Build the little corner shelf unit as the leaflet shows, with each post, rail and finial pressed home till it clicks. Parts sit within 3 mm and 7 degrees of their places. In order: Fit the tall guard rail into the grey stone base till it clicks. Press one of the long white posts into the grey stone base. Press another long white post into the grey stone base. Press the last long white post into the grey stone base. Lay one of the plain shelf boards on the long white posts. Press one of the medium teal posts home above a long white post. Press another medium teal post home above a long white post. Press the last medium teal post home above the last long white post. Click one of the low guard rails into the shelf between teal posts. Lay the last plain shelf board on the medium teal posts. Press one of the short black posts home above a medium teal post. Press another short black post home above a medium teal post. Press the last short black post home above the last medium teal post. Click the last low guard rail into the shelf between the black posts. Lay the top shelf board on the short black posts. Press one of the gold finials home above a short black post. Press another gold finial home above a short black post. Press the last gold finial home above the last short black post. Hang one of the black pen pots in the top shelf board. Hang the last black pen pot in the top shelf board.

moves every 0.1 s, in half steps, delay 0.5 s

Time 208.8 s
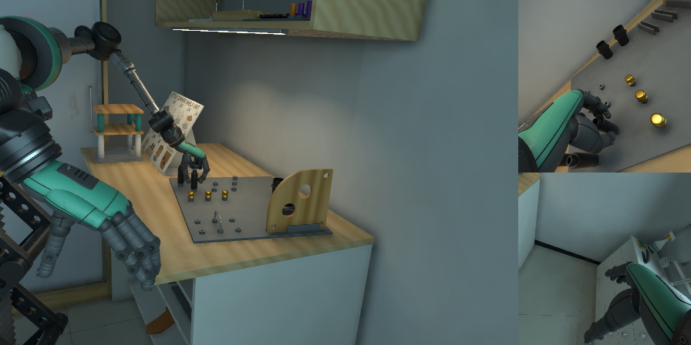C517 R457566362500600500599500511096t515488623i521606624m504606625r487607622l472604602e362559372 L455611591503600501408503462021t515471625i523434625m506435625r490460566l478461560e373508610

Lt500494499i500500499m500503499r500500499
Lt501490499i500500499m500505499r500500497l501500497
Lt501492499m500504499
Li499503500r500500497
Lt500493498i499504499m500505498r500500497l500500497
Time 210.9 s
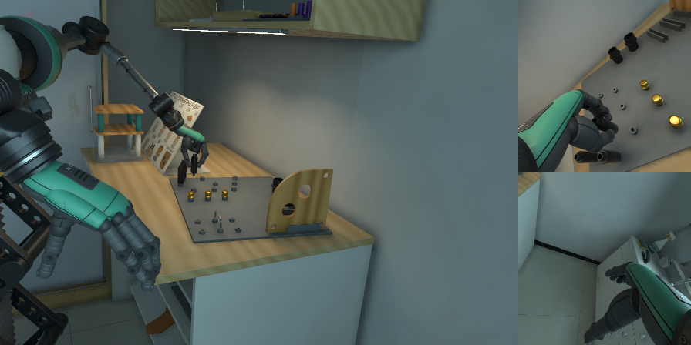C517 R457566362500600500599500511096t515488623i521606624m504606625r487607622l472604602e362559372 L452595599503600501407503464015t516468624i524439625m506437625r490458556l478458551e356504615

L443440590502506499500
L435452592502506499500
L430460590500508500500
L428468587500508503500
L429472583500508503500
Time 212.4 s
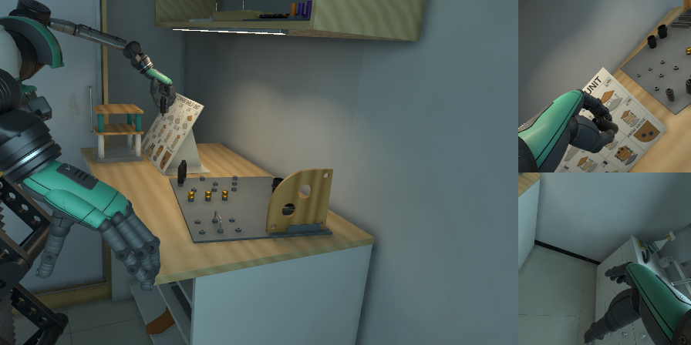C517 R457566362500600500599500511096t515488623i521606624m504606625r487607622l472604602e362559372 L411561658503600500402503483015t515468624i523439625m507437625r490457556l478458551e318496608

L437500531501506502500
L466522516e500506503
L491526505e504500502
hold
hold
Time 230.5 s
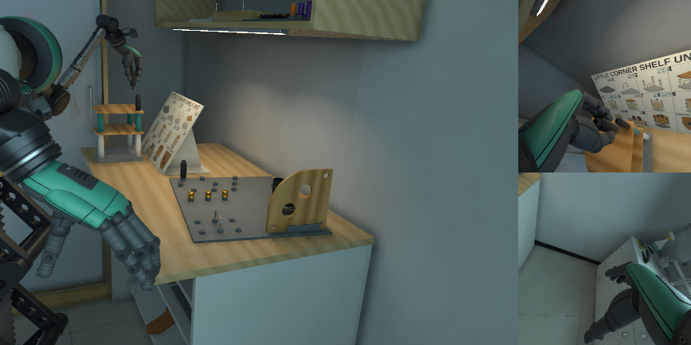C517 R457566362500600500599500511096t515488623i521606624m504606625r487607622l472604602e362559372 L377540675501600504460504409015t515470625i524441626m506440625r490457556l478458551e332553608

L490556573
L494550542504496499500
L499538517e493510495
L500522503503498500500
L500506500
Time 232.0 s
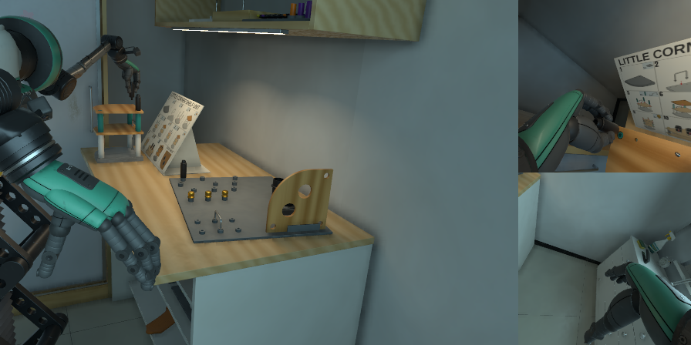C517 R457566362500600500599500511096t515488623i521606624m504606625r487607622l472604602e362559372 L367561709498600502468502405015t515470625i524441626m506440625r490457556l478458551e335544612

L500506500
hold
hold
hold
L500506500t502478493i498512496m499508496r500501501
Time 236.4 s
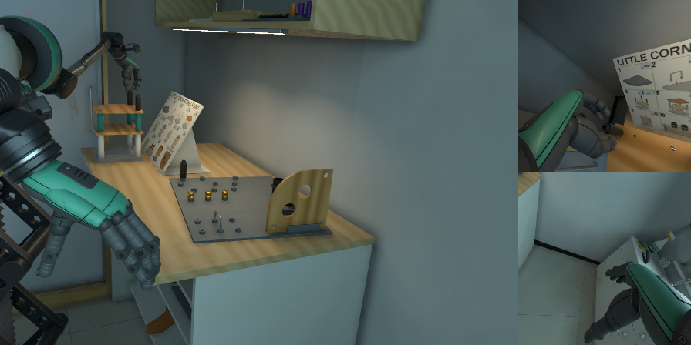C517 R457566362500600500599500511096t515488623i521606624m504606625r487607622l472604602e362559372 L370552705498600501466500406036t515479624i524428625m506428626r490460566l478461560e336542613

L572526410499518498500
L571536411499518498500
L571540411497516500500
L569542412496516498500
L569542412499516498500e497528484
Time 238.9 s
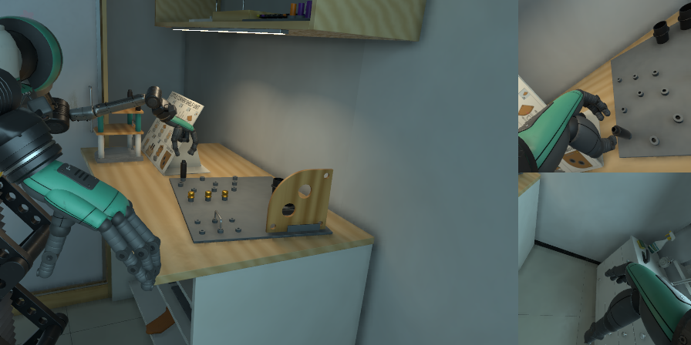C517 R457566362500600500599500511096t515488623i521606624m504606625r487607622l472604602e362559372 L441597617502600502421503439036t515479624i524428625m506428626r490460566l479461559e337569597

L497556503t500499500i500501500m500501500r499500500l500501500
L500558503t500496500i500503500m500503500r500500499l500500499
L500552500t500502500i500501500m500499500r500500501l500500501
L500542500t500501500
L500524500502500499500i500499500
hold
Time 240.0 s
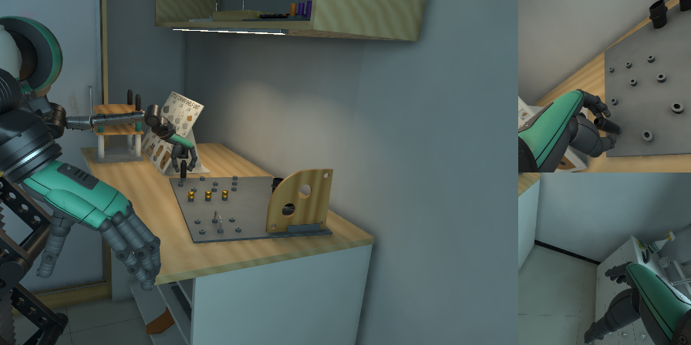C517 R457566362500600500599500511096t515488623i521606624m504606625r487607622l472604602e362559372 L440612617503600502421504439032t515476624i524430625m506429625r490460566l479461560e335573593

Lt500497500i500504500m500504500
Li500504500m501504500
Lt500497500i500504500m501504500
Lt500497500i500505500m500505500
Lt500501500i500505500m500505500
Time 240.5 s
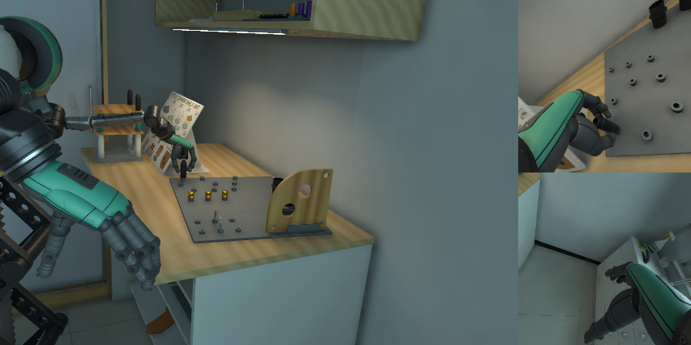C517 R457566362500600500599500511096t515488623i521606624m504606625r487607622l472604602e362559372 L440612617503600503421504439024t515473624i524433625m506433625r490460566l479461560e335573593

Lt500498499i499501499m500501499r500500499l500500499
Lt500492498i499501499m500501499r500500498l500500498
Lt501486496i499502498m499502498r500500497l501500497
Lt501488497i499504499r500500497
Li499506499m500505498r500500497l501499497
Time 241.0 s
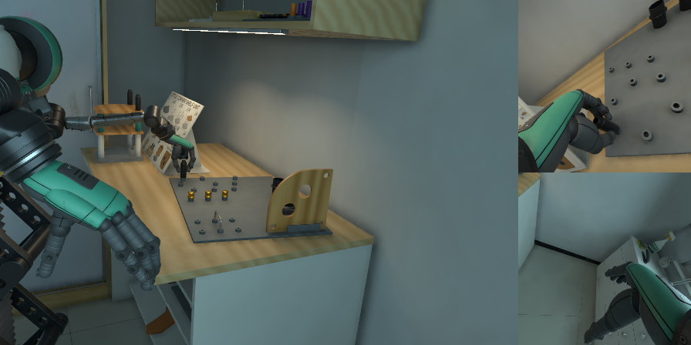C517 R457566362500600500599500511096t515488623i521606624m504606625r487607622l472604602e362559372 L440612617503600503421504439017t515471624i524439626m506439626r490460566l479461560e335573593

Lt501491498m500506498r500500497
Li499507498r500500497l500500498
Li499506498m500505498r500500497l500500498
hold
L500490500r500499497l500499498
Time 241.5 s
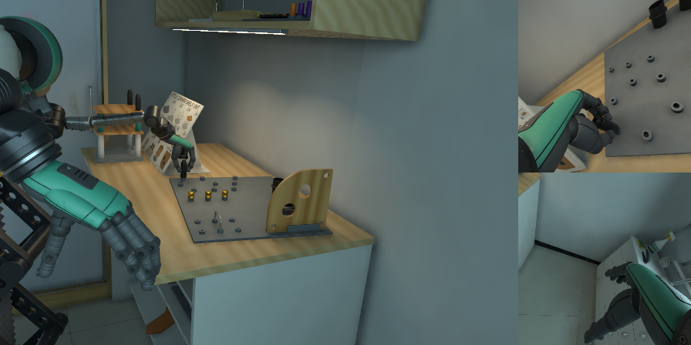C517 R457566362500600500599500511096t515488623i521606624m504606625r487607622l472604602e362559372 L440612617503600503421504439015t515468623i523438625m506438625r490460563l479461557e335573593

L497474500
L487462498500498500500
L470464497500494500500r499499499l500499498
L448464492500490500500
L424462489500486500500
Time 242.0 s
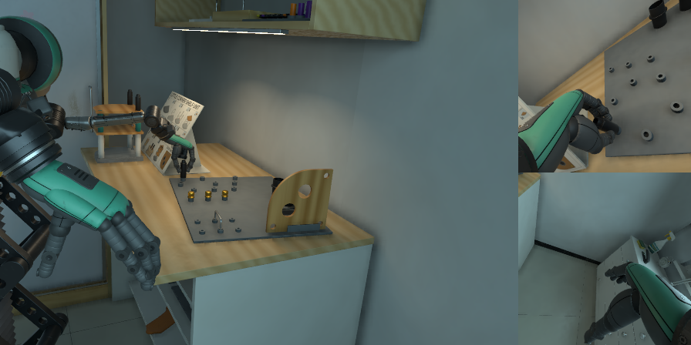C517 R457566362500600500599500511096t515488623i521606624m504606625r487607622l472604602e362559372 L440612617503600503421504439015t515469624i523439625m506439625r490460559l479460554e335573593

L410456491498484501500t500489497r500499499
L404452499498482501500
L406450511500480503500
L408448522500478503500e444492472
L410448531500478503500e451490474
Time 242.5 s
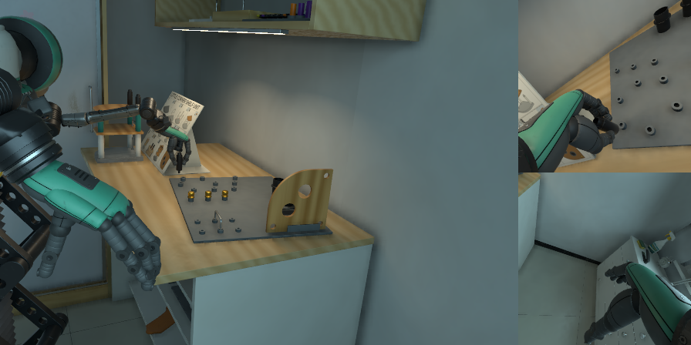C517 R457566362500600500599500511096t515488623i521606624m504606625r487607622l472604602e362559372 L433604616503600503424504435015t515469624i523439625m506439625r490458557l478458551e327572591

L411446538500478500500e456492475
L412446543500478500500
L414446544501478502500
L414446544500478503500
L414446544500478503500
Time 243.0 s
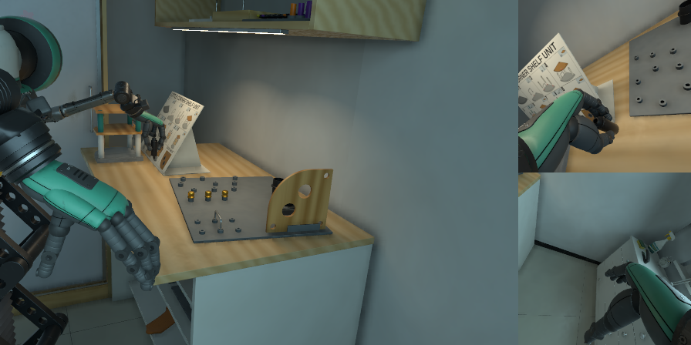C517 R457566362500600500599500511096t515488623i521606624m504606625r487607622l472604602e362559372 L409591619503600503437504423015t515469624i523439625m506439625r490458556l478458551e312571584

L414446544498478501500
L414446544500478500500e486492493
L415446548500478500500
L418446556501478502500
L428448566501478502500
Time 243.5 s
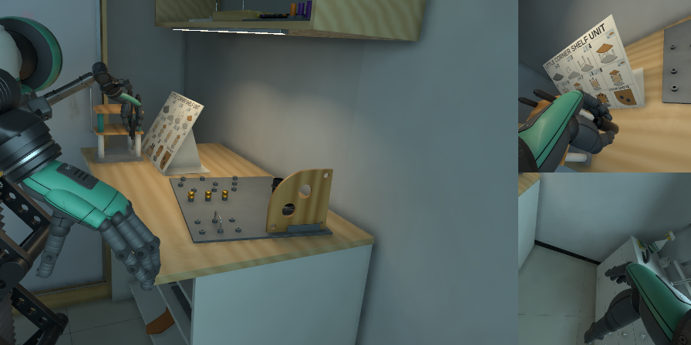C517 R457566362500600500599500511096t515488623i521606624m504606625r487607622l472604602e362559372 L387578629502600504452504412015t515469624i523439625m506439625r490458556l478458551e305570578

L436450575501480502500
L444452579501480502500
L450458579501482502500e504466541
L462478563501486502500
L478508535500492500500
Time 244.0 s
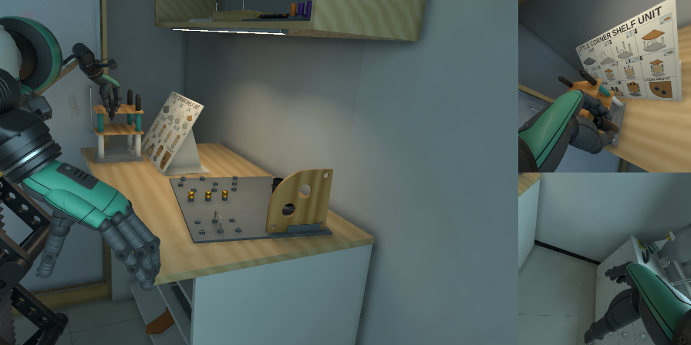C517 R457566362500600500599500511096t515488623i521606624m504606625r487607622l472604602e362559372 L365564641501600504470504405015t515469624i523439625m506439625r490458556l478458551e303568579

L491522514500496500500
L498516504
Lt502490497r500499500
hold
hold
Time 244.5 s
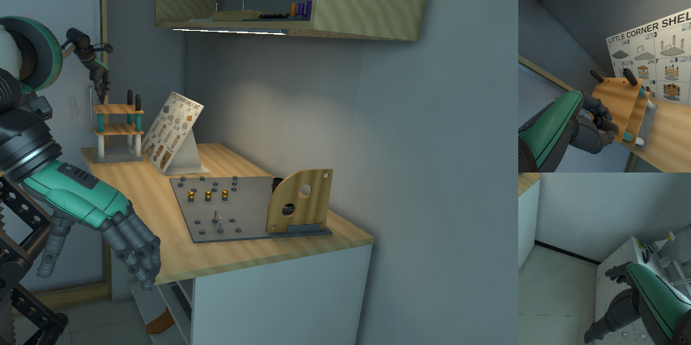C517 R457566362500600500599500511096t515488623i521606624m504606625r487607622l472604602e362559372 L352556659500600504484504401015t515469624i523439625m506439625r490458556l478458551e304562586

L496512501
L493522504
L494522502498500501500
L498516501
L500514500
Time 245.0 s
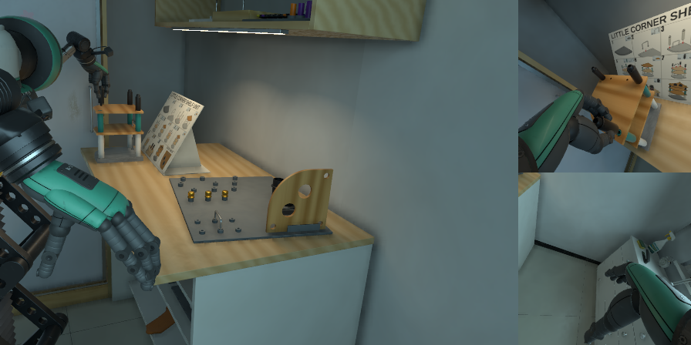C517 R457566362500600500599500511096t515488623i521606624m504606625r487607622l472604602e362559372 L352558659500600504485504401015t515469624i523439625m506439625r490457556l478458551e304563585

L500512500
L500506500
hold
hold
L500506500t502481494i499509497m499508497r500500501l500500501
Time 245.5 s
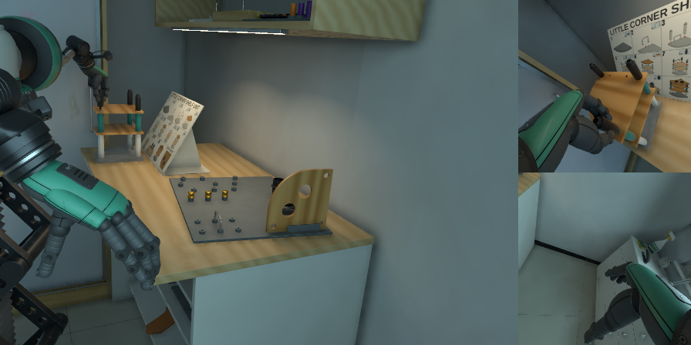C517 R457566362500600500599500511096t515488623i521606624m504606625r487607622l472604602e362559372 L351563660499600503485503401015t515469624i523439625m506439625r490457556l478458551e303565583

L500512500t503470487i498515494m499513494
L500516500t504466485i497517493m499515493
L500514500i497518493m499516493r500500499
L500516500l500500499
L500522500
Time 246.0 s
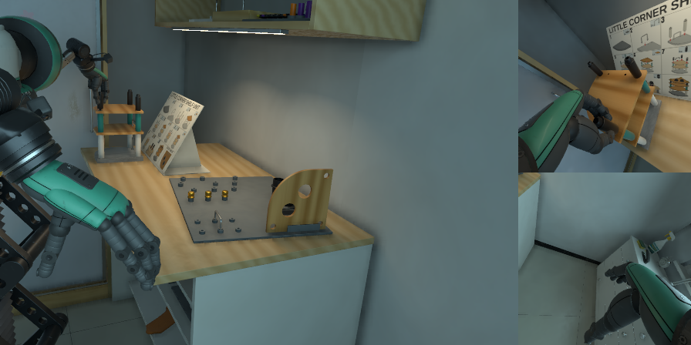C517 R457566362500600500599500511096t515488623i521606624m504606625r487607622l472604602e362559372 L351564660499600503485503401015t515469624i523439625m506439625r490457556l478458551e303565582

hold
hold
hold
L500510503
L500504503
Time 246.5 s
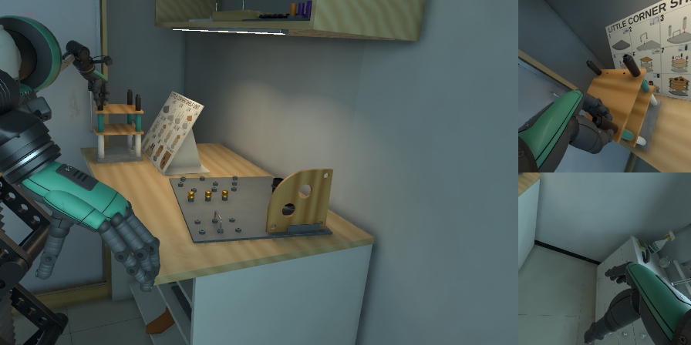C517 R457566362500600500599500511096t515488623i521606624m504606625r487607622l472604602e362559372 L351566660499600505485504401012t514467623i524440625m504440625r490457556l478458551e303566581

L500498503
L500494500
Lm502516492
hold
hold
L502494499i495518492
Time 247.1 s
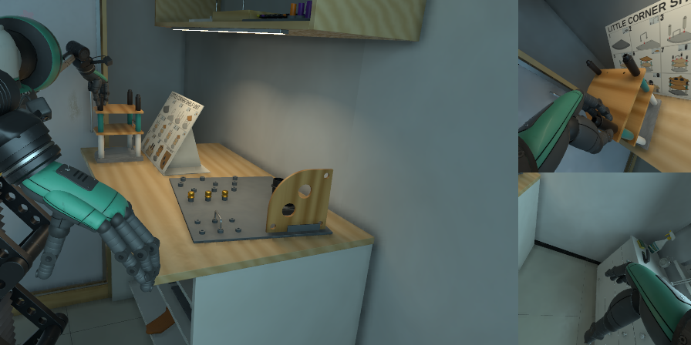C517 R457566362500600500599500511096t515488623i521606624m504606625r487607622l472604602e362559372 L351566660499600504485504401012t514467623i525440625m504440625r490457556l478458551e303566581

hold
L502496499t501483494i498510496m499509496
L502498499t501500500i502501500m500501500
L502500499t501501500i501499500m500499500
Lt500501500i500498500m501498500
Lt500501500i500498500m500498500
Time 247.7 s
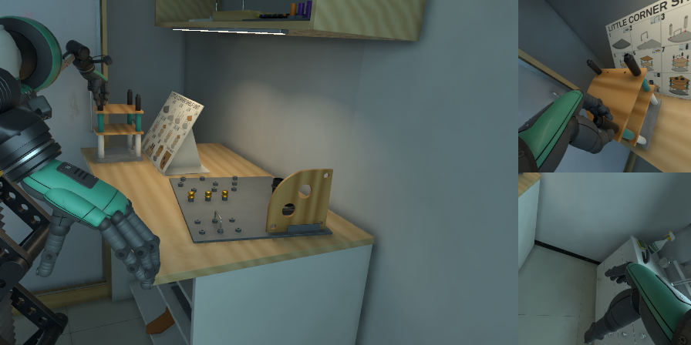C517 R457566362500600500599500511096t515488623i521606624m504606625r487607622l472604602e362559372 L351566660499600503485503401013t516467623i524439625m507439625r490457556l478458551e303566582

Lt500502500i500498500m500498500
Lt500508500i500492500m500492499r500500503l501501503
Lt500509500i499491500m500489499r500501504
Lm500492500r500503505l501502506
Lt500503500m500498500r500502505l500501504
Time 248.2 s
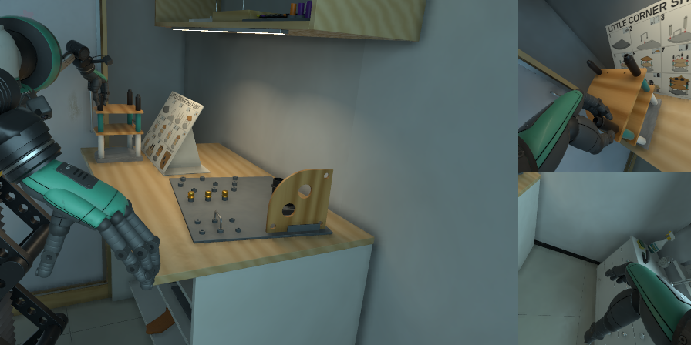C517 R457566362500600500599500511096t515488623i521606624m504606625r487607622l472604602e362559372 L351566660499600504485503401018t515470624i525437626m507437626r490457556l478458551e303566582

Lr500500504l500500503
L500496500t500496501i500504500m500503500r500500504l500501503
L499476498i500506500m500505500r500500503
L503454497t500495500i500506500
L519440488500504500500t500494500i500505500m500505500e506474534
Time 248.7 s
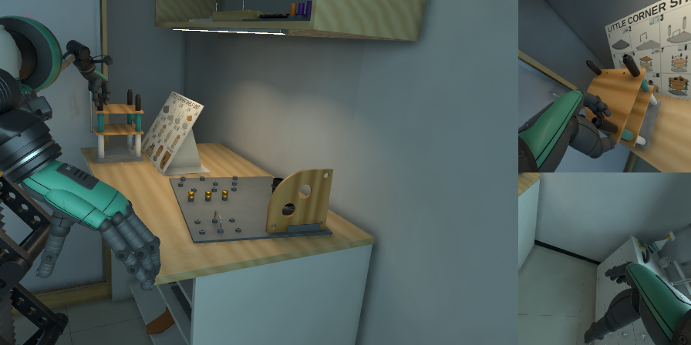C517 R457566362500600500599500511096t515488623i521606624m504606625r487607622l472604602e362559372 L351566660499600503485503401037t515479624i524428626m507426625r490459561l479460555e303566582

L541442474500508500500t500496499i499502499m500501499
L566470460500512500500t501488497i499506498m499505498r500500498l501499499
L586504449498516501500t500498500i500502500m500501500r499500500l501500500
L594526444498518501500t500492498i500505499m500504499r500500499l500499499
L595532441497518500500t501488496i499506498m500507498r500500497l500500497
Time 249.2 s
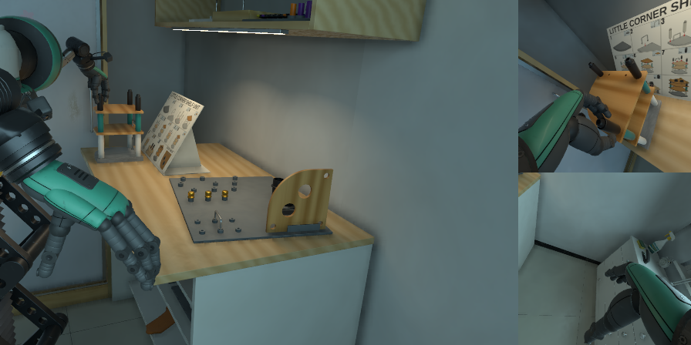C517 R457566362500600500599500511096t515488623i521606624m504606625r487607622l472604602e362559372 L351560659499600504485503401027t515475625i524434626m507432625r490460566l478461559e304563586

L592532438499518498500t499502500i500498500m500499500r500500501l500500501e511500509
L588532436499518498500t499509503i500495502m500498502
L584534432499520498500t499511503i501494502r500500502l500500502
L581534429499520498500m500499501r500500501l500500501
L578536426498518501500
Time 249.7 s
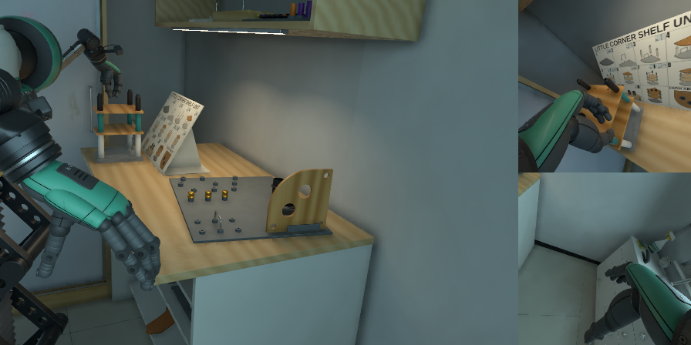C517 R457566362500600500599500511096t515488623i521606624m504606625r487607622l472604602e362559372 L370557648499600503473503404012t516465623i523440624m506436624r490460565l479461558e308562590

L577538424498518501500
L574538424497518500500e522488526
L573538423499520498500e527484527
L573540423499518498500e533482532
L574538424499518498500
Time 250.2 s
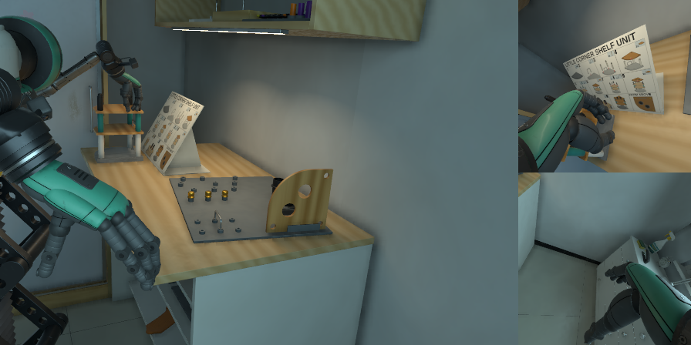C517 R457566362500600500599500511096t515488623i521606624m504606625r487607622l472604602e362559372 L392566632500600503457503410019t515470624i524436625m506436625r490460566l478461560e312562593

L574538424497518500500
L574538424497518500500
L574538424500518500500
L574538427500518500500
L573538428499518498500
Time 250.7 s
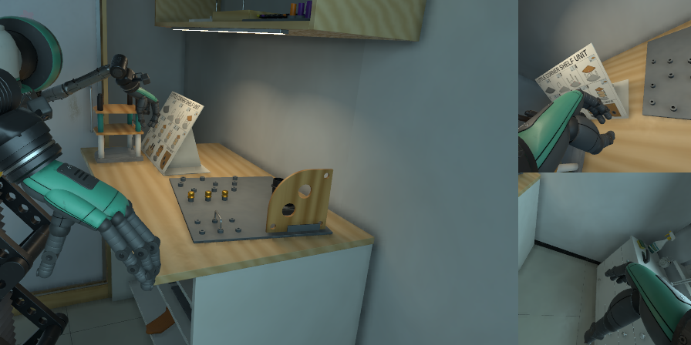C517 R457566362500600500599500511096t515488623i521606624m504606625r487607622l472604602e362559372 L412576612500600503444502417020t515470624i524436625m506436625r490460566l478461560e320557601

L572538431497516500500e584510501
L574538430497518500500
L578536426497518497500
L579538423497520497500
L577534421499520498500
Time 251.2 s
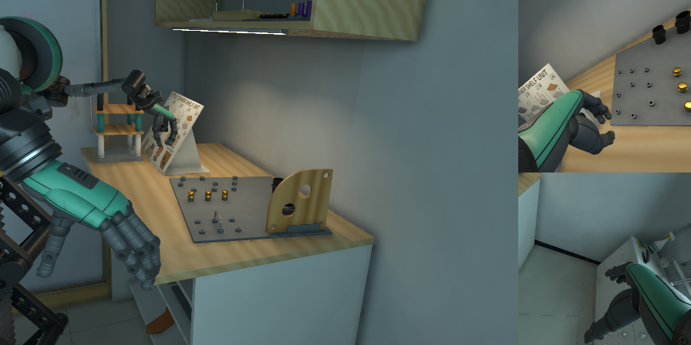C517 R457566362500600499599500511096t515488623i521606624m504606625r487607622l472604602e362559372 L431585593499600503431502428020t515470624i524436625m506436625r490460566l478461560e339547611

L575530416499520498500
L572524413499518498500
L570518410499518498500
L567512407499520498500
L564506404499520498500e569512442
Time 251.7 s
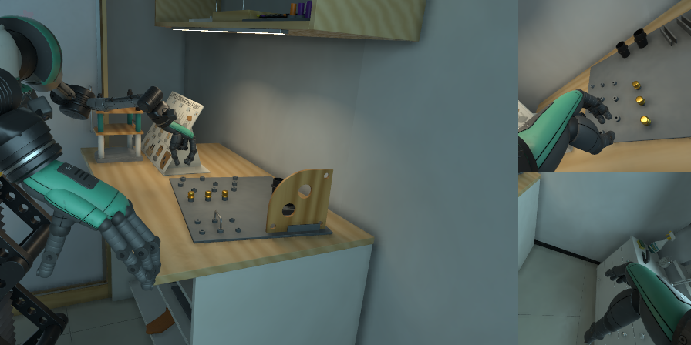C517 R457566362500600499599500511096t515488623i521606624m504606625r487607622l472604602e362559372 L450595574500600501420500440020t515470624i524436625m506436625r490460566l478461560e359562601

L560502402499520498500
L557500404499518498500
L551500413499516498500
L538506437499512498500
L521514463499508498500
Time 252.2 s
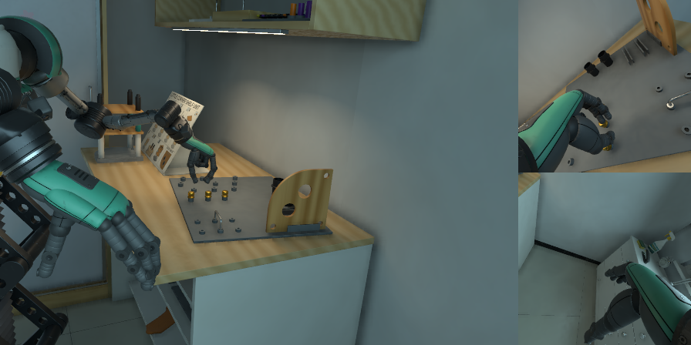C517 R457566362500600499599500511096t515488623i521606624m504606625r487607622l472604602e362559372 L467600551500600501411500454020t515470624i524436625m506436625r490460566l478461560e377570586

L508514485
L502506496
hold
hold
hold
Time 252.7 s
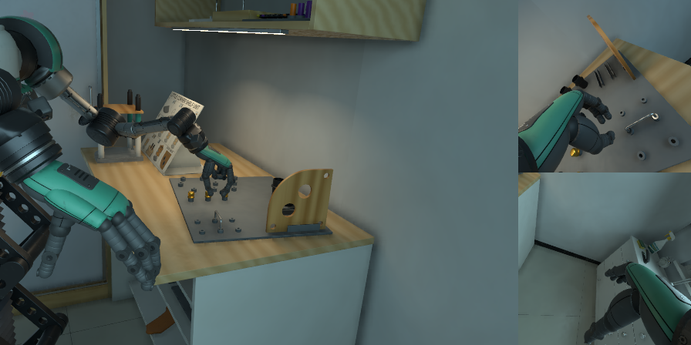C517 R457566362500600500599500511096t515488623i521606624m504606625r487607622l472604602e362559372 L479601531500600501406500466020t515470624i524436625m506436625r490460566l478461560e388570573

L502508485
L505516469502502499500
L507526457
L507532459502502496500
L503536473
L501530489
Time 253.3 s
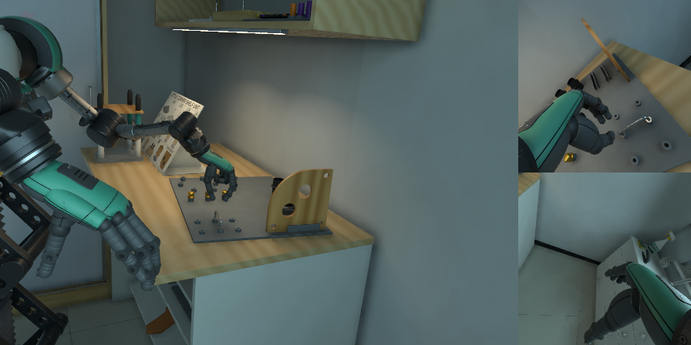C517 R457566362500600500599500511096t515488623i521606624m504606625r487607622l472604602e362559372 L480602530500600500406500467020t515470624i524436625m506436625r490460566l478461560e389571572

L499518498
hold
hold
Lt500498500i500503500m500503500
Lt500496500i500505500m500505500
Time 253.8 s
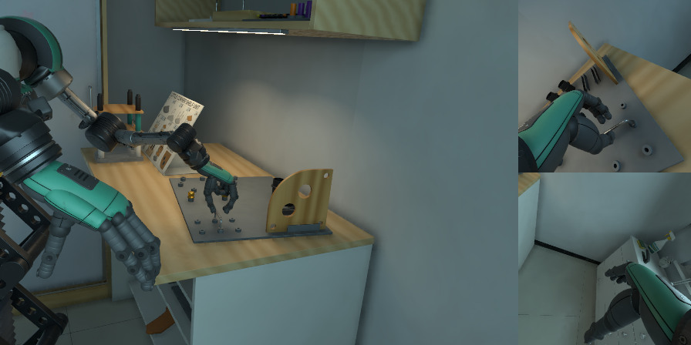C517 R457566362500600500599500511096t515488623i521606624m504606625r487607622l472604602e362559372 L481610521502600501405502468020t515470624i524436625m506436625r490460566l478461560e389573567

Li500505500m500505500
Lt500497500i500505500m500505500
Lt500497500i500505500m500505500
Lt500497500i500505500m500505500
Lt500497500i500506500m500505500
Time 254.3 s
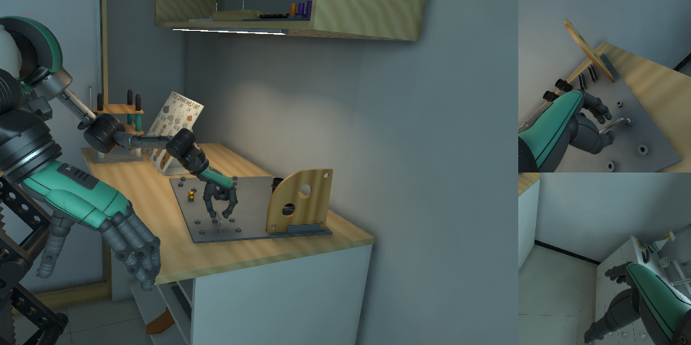C517 R457566362500600500599500511096t515488623i521606624m504606625r487607622l472604602e362559372 L481611521502600501405503468016t515469624i524438625m506438625r490460566l478461560e389573566

Lt500497501i500505500m500505500
Lt500498499i499502499m500501499
Lt500493497i499502498m500502498r500500498l501500498
Lt501489496i498503498m499503498r500500497
Lt501490497m499504498l501500497
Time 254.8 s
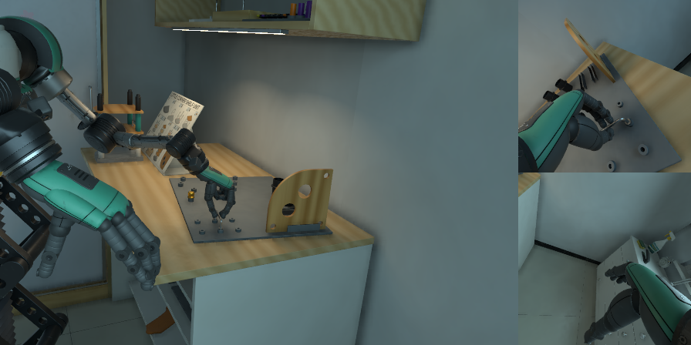C517 R457566362500600500599500511096t515488623i521606624m504606625r487607622l472604602e362559372 L481611521502600501405503468004t515465624i524446626m506445626r490460566l478461560e389573566

Li499505498r500500497l501500497
Lm500505498r500500497
Lr500500497l501500498
Lr500500497l500500498
L500494500
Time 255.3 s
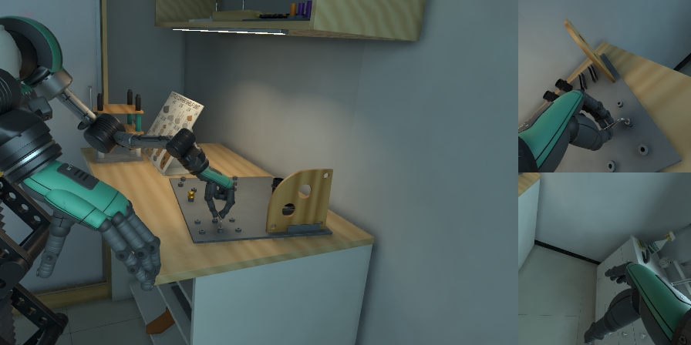C517 R457566362500600500599500511096t515488623i521606624m504606625r487607622l472604602e362559372 L481611521502600501405503468002t515463624i523446626m506446625r490460564l479461558e389573566

L500486500r500499497l500500498
L501478502e508490506
L498476504
L495476512r499499498l500499499
L490476525
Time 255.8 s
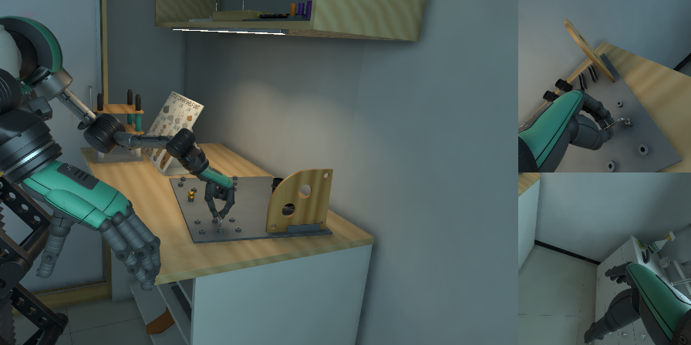C517 R457566362500600500599500511096t515488623i521606624m504606625r487607622l472604602e362559372 L481611521502600501405502468002t515463624i524447625m506446625r490460560l479461554e389573567

L486468544498498501500
L477458565r500498499l500499499
L472448583501498502500
L469444591501498502500
L468442594
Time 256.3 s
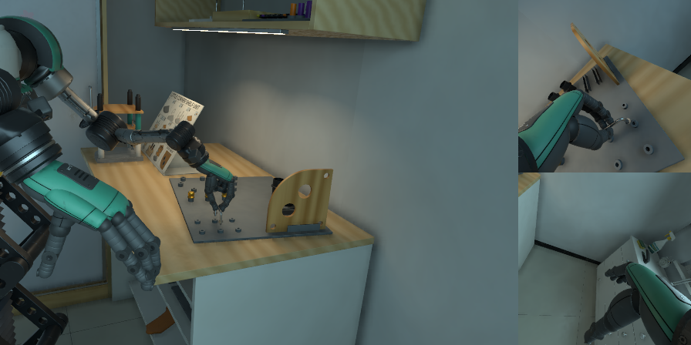C517 R457566362500600500599500511096t515488623i521606624m504606625r487607622l472604602e362559372 L480605523503600501405503468002t515463624i524447625m506446625r490459557l479460552e389571569

L466442594498496501500
L463444594e457468567
L458448595e453464568
L456450595501498502500e446462566
L453454595501496502500
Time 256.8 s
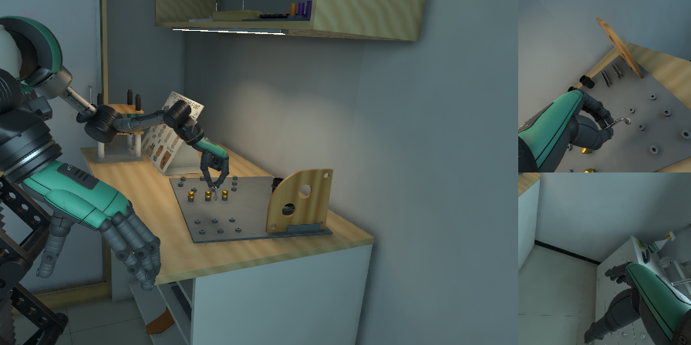C517 R457566362500600500599500511096t515488623i521606624m504606625r487607622l472604602e362559372 L474593544502600501406502466002t515463624i524447625m506446625r490457556l478459551e382568584

L450456595
L446460596498496501500
L444462594
L443462593498496501500
L443462590e415432537
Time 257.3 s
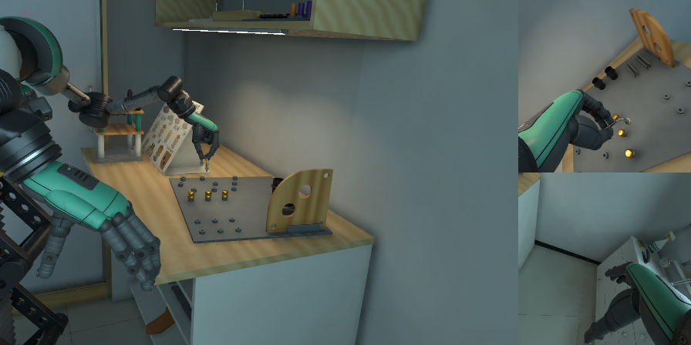C517 R457566362500600500599500511096t515488623i521606624m504606625r487607622l472604602e362559372 L463581568502600501407502464002t515463624i524447625m506446625r490457556l478459551e369559600

L445462586e424464516
L446462587
L446462593501498502500
L443464596501496502500
L443464596
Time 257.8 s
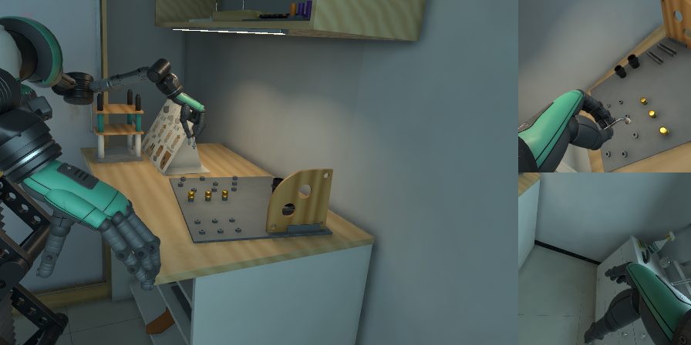C517 R457566362500600500599500511096t515488623i521606624m504606625r487607622l472604602e362559372 L449571592502600500408502461002t515463624i524447625m506446625r490457556l478459551e348544613

L443464596501496502500
L444464597501496502500
L443464596500496500500
L441464597500496500500
L441464597501496502500i499504499m499505497l500499500e491492502
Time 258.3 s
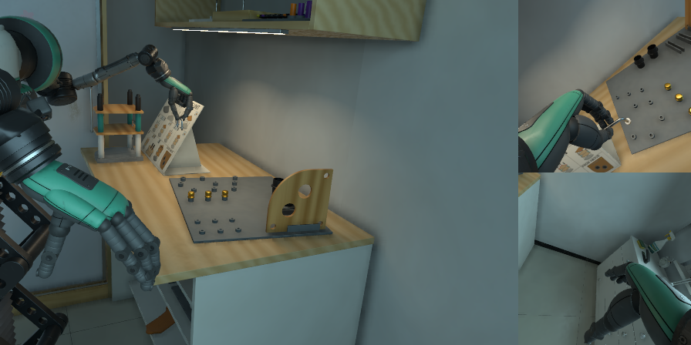C517 R457566362500600500599500511096t515488623i521606624m504606625r487607622l472604602e362559372 L435562615501600500409501459002t515463624i524447625m506446625r490457556l478459551e336551609

L443464596501496502500e494484508
L441466594501496502500
L440468595501496502500
L437468595501496502500
L435472592500496500500
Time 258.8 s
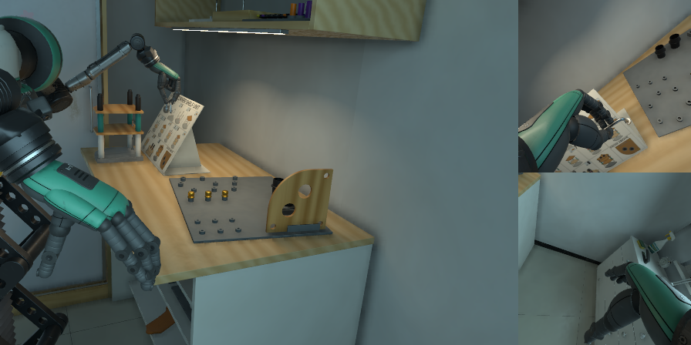C517 R457566362500600500599500511096t515488623i521606624m504606625r487607622l472604602e362559372 L420553639501600500410501456002t515463624i524447625m506447625r490457556l478459551e333553608

L429478589501496502500
L426482589501496502500
L424486586501496502500
L421490586501496502500
L419496584501496502500e498464510
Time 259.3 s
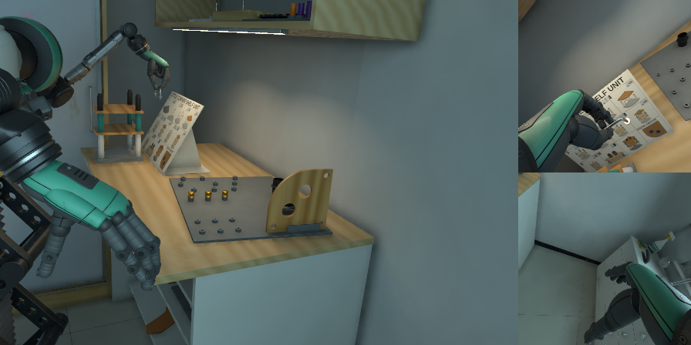C517 R457566362500600500599500511096t515488623i521606624m504606625r487607622l472604602e362559372 L404546663501600500411501454002t515463624i524446626m506447625r490457556l478458551e333548610

L420506581503496500500e496464511
L430530569501496502500
L452564548501496502500m500504498
L474576528
L489568512
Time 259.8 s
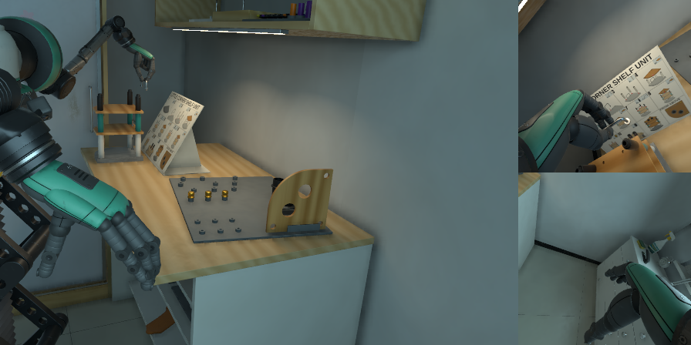C517 R457566362500600500599500511096t515488623i521606624m504606625r487607622l472604602e362559372 L385543684501600499412500452002t515463624i524446626m506447625r490457556l478458551e334540613

L498542504
hold
hold
hold
L505512496497502503500
